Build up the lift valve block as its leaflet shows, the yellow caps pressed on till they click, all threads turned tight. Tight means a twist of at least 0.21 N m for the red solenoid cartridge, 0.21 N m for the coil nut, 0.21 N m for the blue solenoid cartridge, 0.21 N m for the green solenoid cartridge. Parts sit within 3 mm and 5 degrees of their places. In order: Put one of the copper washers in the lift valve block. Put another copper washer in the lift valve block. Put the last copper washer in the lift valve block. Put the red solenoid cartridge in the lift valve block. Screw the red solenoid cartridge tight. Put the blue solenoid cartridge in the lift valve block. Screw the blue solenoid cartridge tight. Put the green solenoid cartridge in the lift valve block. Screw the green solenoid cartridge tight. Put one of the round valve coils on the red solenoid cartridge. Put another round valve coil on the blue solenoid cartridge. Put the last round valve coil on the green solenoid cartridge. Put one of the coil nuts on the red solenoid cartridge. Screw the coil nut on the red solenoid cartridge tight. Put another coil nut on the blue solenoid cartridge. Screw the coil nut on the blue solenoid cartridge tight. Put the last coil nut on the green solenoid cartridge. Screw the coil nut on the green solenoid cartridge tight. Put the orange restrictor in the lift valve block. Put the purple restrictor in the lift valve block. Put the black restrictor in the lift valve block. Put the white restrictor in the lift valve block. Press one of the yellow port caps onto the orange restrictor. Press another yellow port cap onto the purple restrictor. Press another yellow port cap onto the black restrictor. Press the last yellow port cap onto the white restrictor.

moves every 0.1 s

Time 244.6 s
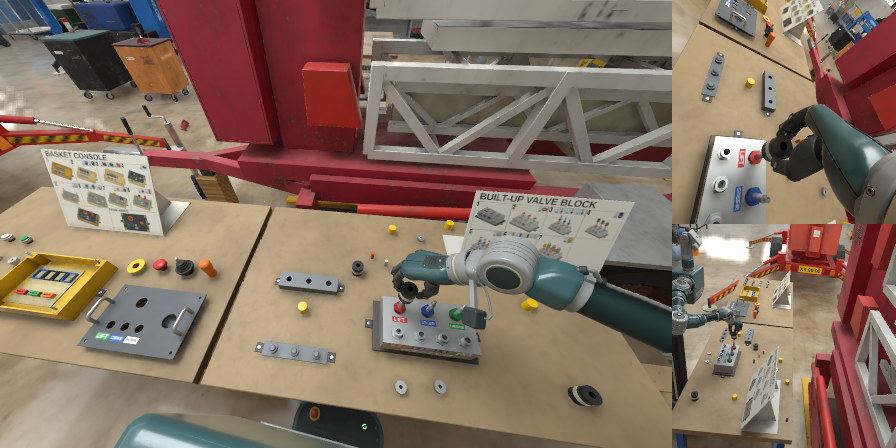C549 R545623306500600500416500554030t515523624i524567625m507568625r490543556l478542551e625561240

R500503500
R500508501
R499515500
R499519500
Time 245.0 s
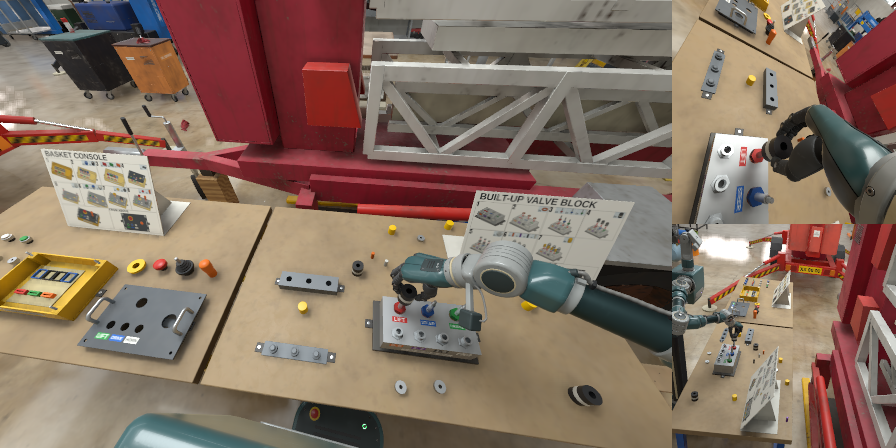C549 R546628307500600500416500554030t515523624i524567625m507568625r490543556l478542551e625562241

R498521499
R498522499
R499522499
R499517499
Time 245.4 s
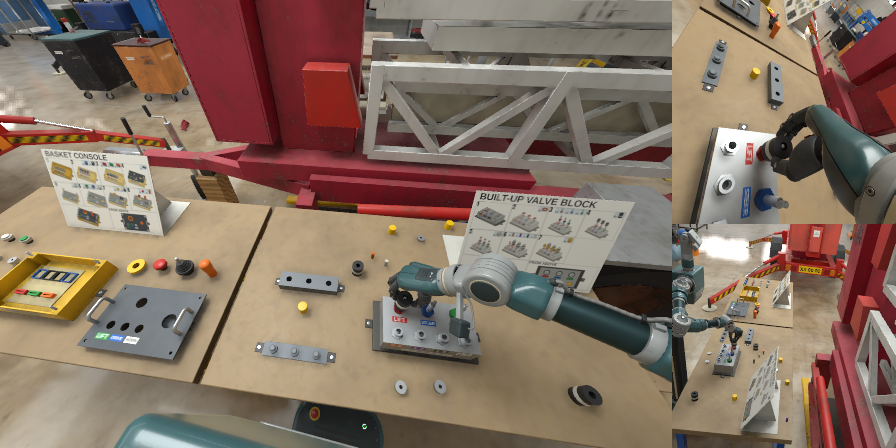C549 R546638307500600500415500553030t515523624i524567625m507568625r490543556l478542551e624565242

R499511499
R498507499
R498505500t501512498i499493499m500494498
R499503500t501504499i500498499m500498499
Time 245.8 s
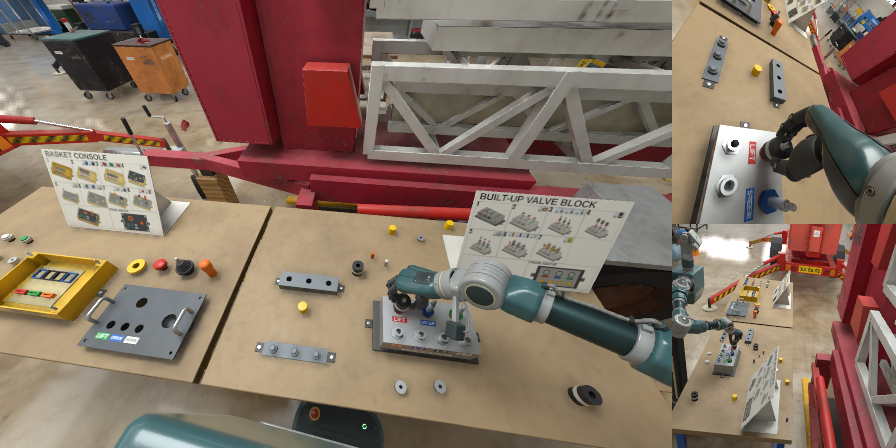C549 R545641307500600500415500553030t515522624i524567626m507568625r490543556l478542551e623567243

Rt500499500i500501500m500501500
Ri500502500m500502500
Rt500499500i500502500m500502500
Rt500498500i500502500m500503500
